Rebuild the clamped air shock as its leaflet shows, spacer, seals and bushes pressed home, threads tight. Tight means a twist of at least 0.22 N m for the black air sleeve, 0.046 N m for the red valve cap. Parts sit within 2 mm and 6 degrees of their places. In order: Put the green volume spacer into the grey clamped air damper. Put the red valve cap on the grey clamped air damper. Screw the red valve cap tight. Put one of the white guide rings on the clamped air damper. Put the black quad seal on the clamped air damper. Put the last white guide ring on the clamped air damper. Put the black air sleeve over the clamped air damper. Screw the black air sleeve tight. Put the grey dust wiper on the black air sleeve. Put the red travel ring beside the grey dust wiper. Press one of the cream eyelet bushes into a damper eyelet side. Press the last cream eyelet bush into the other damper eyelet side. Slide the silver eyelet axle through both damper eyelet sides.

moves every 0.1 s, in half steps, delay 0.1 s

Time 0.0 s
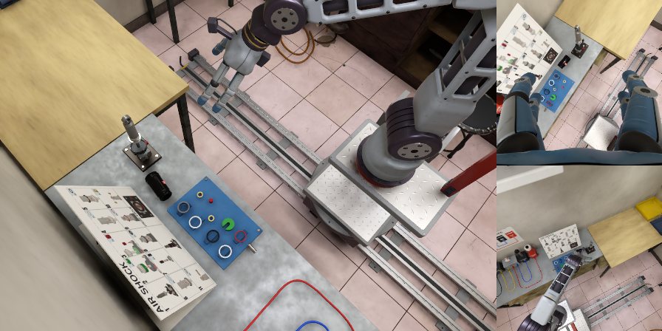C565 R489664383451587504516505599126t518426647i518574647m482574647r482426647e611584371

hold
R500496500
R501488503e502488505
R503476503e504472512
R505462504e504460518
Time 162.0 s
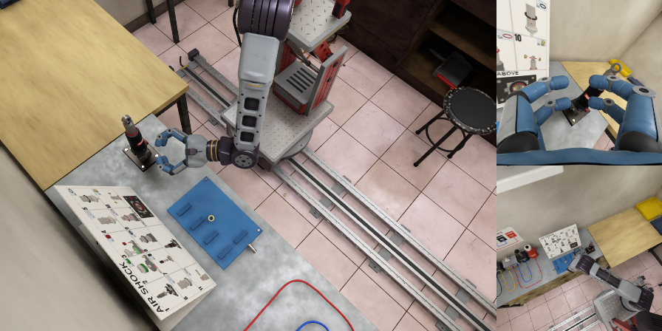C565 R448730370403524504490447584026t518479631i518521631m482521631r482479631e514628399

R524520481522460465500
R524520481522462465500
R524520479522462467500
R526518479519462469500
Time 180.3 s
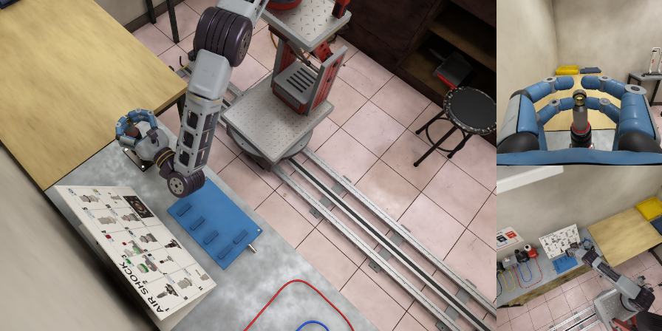C565 R426717390430491570571500571010t518485629i518511629m482515630r482485630e492651403

Rr500497500
hold
Ri500501500r500499500
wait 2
R501500498
R504500495
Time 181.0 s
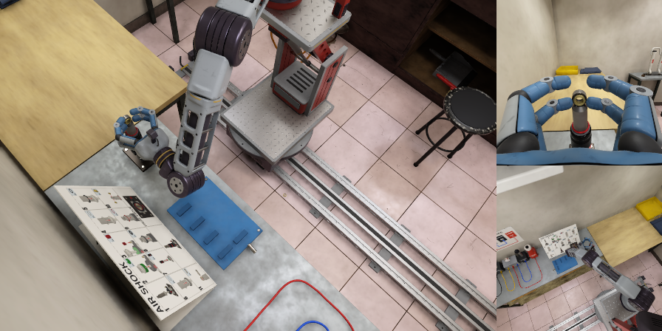C565 R425717390430490570571500571020t518482631i518518631m482518630r482482630e492651403

R509500492
R508500494
R503500497
hold
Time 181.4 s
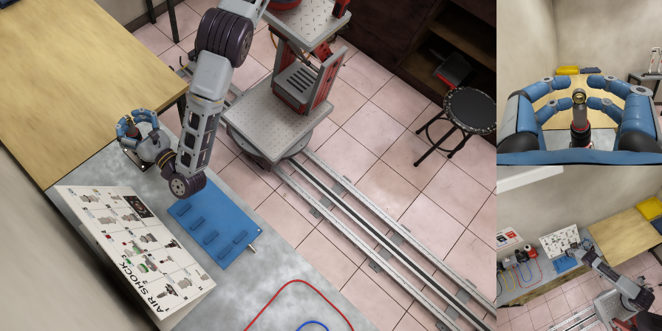C565 R427717389430490570571500571020t518482631i518518631m482518630r482482630e493652403

hold
Rt500502500i500499500m500499500r500501500
Rt500505500i500495500m500496500r500504500
Rt500505500m500495500r500505500
Rt500504500i500495500m500495500r500505500
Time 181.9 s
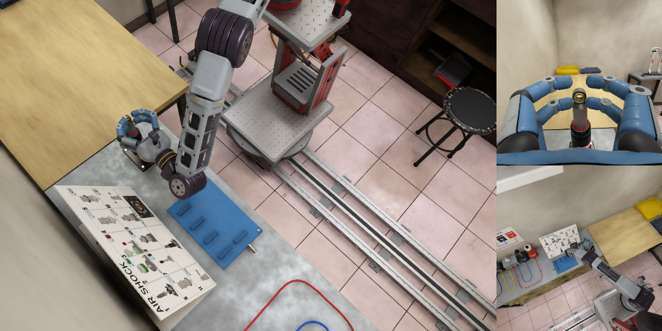C565 R427717389430490570571500571014t518485631i518516631m482516631r482484630e493652403

Rt500502499i500495498m500495498r500505498
Rt500498500i500499500m500499500r500501500
Rt500499500i500499500m500499500r500501500
Rt500504498i500492497m500493497r500507497
R499500502t500502500i500501500m500500501r500500501
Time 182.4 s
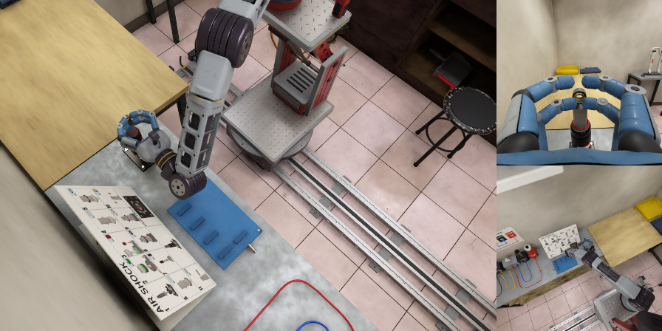C565 R427717389430490570571500571009t518486630i518512630m482512630r482488630e493652403

R496500505i500502501
R491500508m500504502
R488500511
R487500514
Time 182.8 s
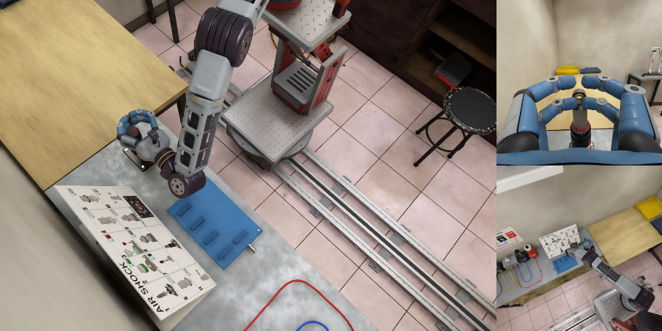C565 R426717390430491570571500571007t518488630i518511631m482511630r482489630e492651403

R486500516
R484500516r500499502
Rm500501503
hold
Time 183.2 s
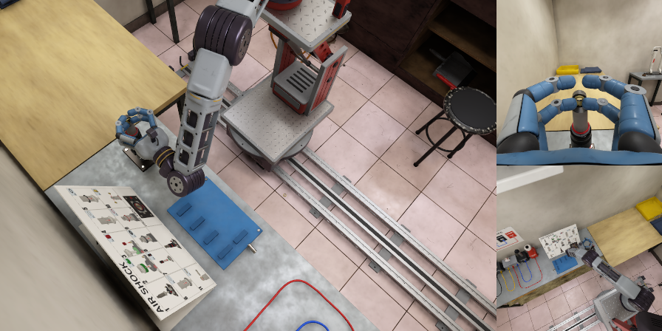C565 R425717390429491570570501571007t518488630i518512631m482511628r482488628e492650403

R493502508m500501504r500498504
R499502502
R506502496m500502505r500498505
R512502489
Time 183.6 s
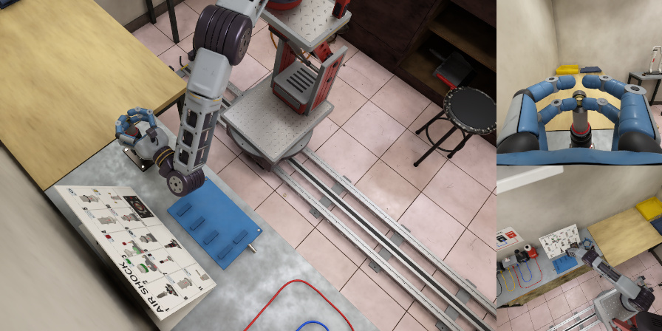C565 R425717390429491570570501571007t518488630i518512631m482511629r482489629e492650403

R510500491m500503503
R506500496m500501500r500499500
Rm500499498r500501498
hold
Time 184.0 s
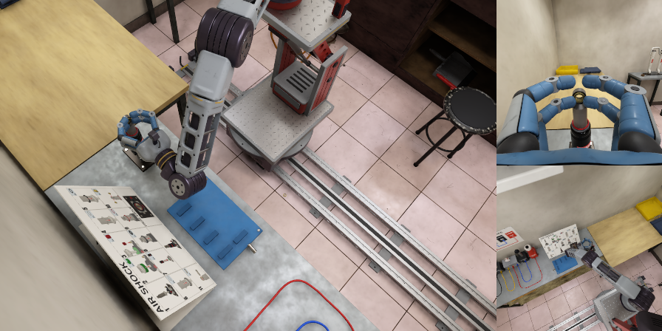C565 R427717389430491570571500571007t518488630i518512631m482513633r482487633e493652403

Rm500499498
hold
B500500502
B500500509
B500500520
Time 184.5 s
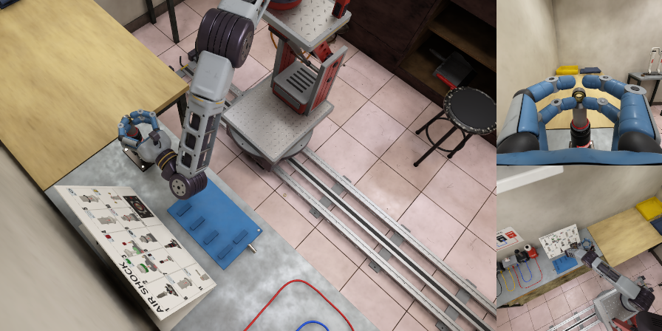C565 R427717389429490570571500571007t518488630i518512631m482512630r482488631e493652403

B500500532
B500500543
B500500554
B500500563
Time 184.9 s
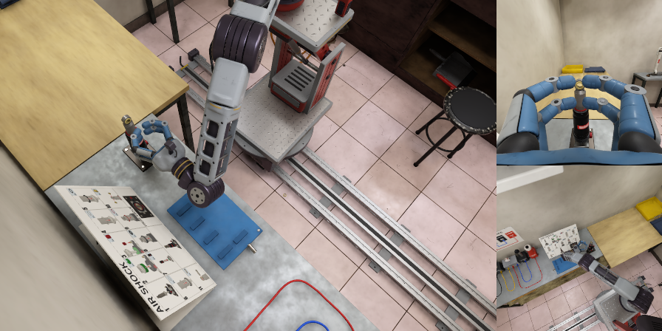C565 R439717379424490564564500577007t518488630i518512631m482512630r482488631e503652398

B500500570
B500500576
B500500580
B500500582
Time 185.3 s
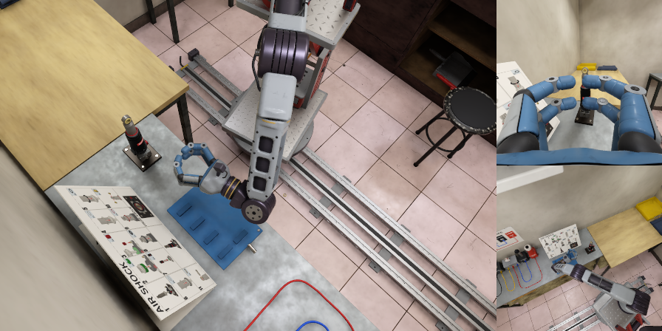C565 R469717359413490548548500588007t518488630i518512631m482512630r482488631e529652391

B500500581
B500500580
B500500576
B500500571
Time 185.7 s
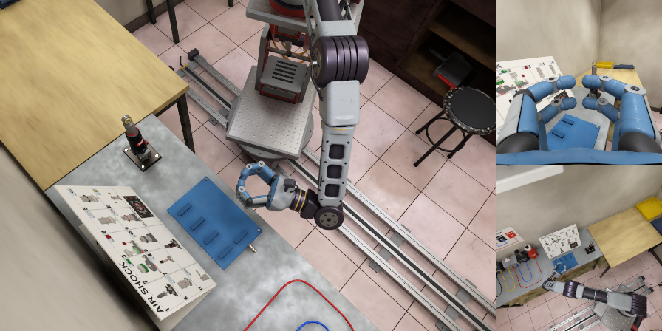C565 R509717344404490526526500596007t518488630i518512631m482512630r482488631e560652389

B500500563
B500500555
B500500545
B500500534
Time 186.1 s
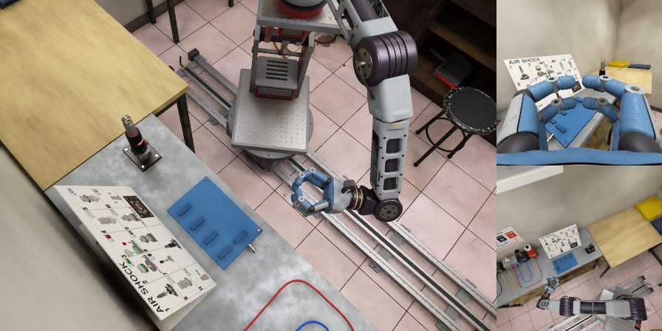C565 R543717339401490508508500600007t518488630i518512631m482512630r482488631e584652393

B500500521
B500499510
B495494502
B485485500
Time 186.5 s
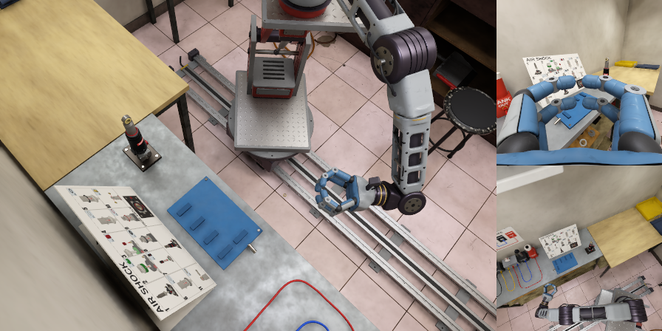C565 R556717339400490500500500600007t518488630i518512631m482512630r482488631e593652395

R499498502 B473473500
B465464500
B460459500
B460459501
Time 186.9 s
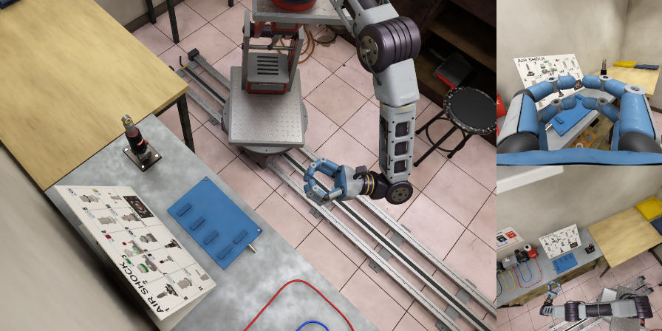C565 R546717348400490501501500600007t518488630i518512631m482512630r482488631e583652405

B464463501
B472472500
B483483500
hold
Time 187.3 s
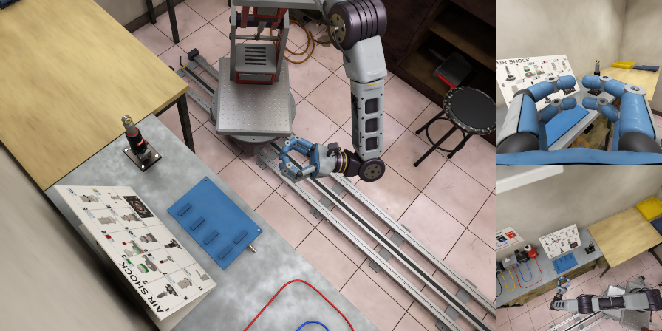C565 R531717364400491500500500600007t518488630i518512631m482512630r482488631e568652420

hold
hold
hold
hold
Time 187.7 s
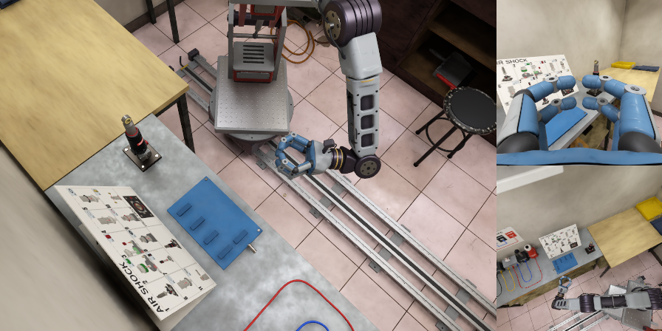C565 R530717365400490500500500600007t518488630i518512631m482512630r482488631e567652421

R498496482496490505500t500499500i500501500m500501500r500499499
R493492464494480511500t500495500i500505500m500505500r500496499
R491486446491470514500t500492500i500508500m500508500r500492500
R495484435490464516500t500492500i500508500m500508500r500492500
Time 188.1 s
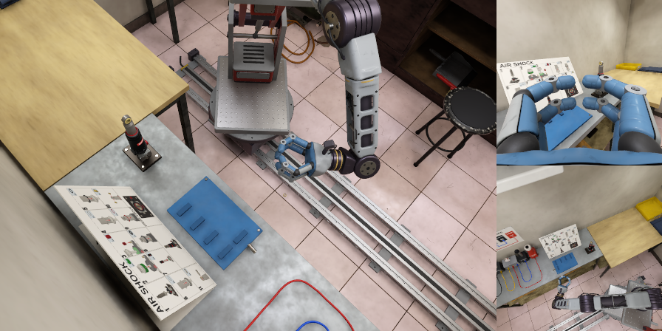C565 R529716361401487494494502600010t518487630i518513631m482513630r482487630e566653421

R502482427490458518500
R509484425491454520500t500498500
R517484425491452520500
R524488430492452518500
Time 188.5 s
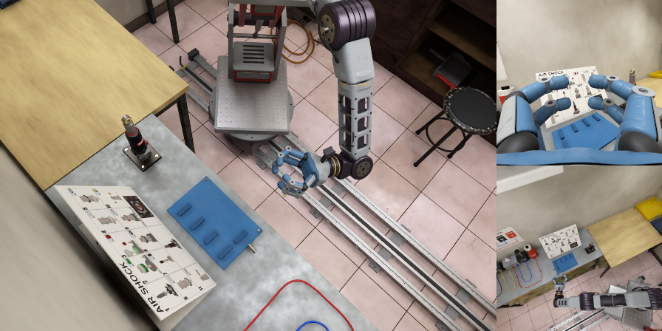C565 R529712346409474469466507594026t518479630i518521631m482521630r482479630e564655420

R532490433494452517500
R538494437496452518500
R545498442496452518500
R552502448499450516500
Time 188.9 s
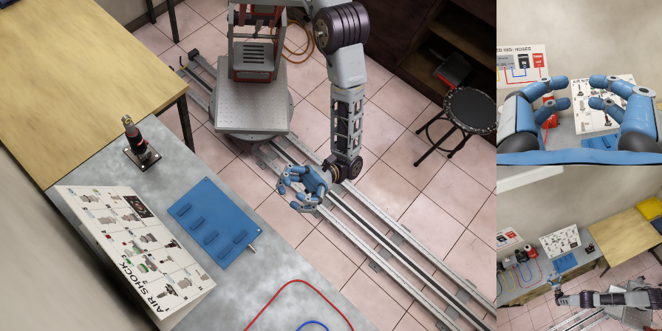C565 R536710331427462443436505577026t518479630i518521631m482521631r482479630e561658420

R558506454501450517500
R562510460501450517500
R567514466501450515500
R570518473503450516500
